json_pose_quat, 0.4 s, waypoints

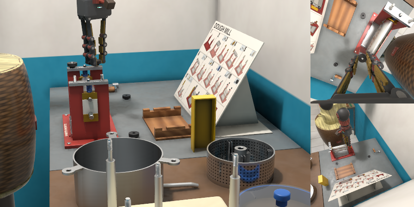R 397 59 201, 0 1 -100, -91 -41 0, 27. Camera 126 -1412 523, 28 91 -30, 95 -30 -1
{"arm": {"position": [0.397, 0.059, 0.201], "rotation": [0.004, -0.840, 0.542, 0.003], "gripper": 0.027}}

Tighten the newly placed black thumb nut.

{"arm": {"position": [0.396, 0.058, 0.201], "rotation": [0.004, -0.517, 0.856, 0.002], "gripper": 0.020}}
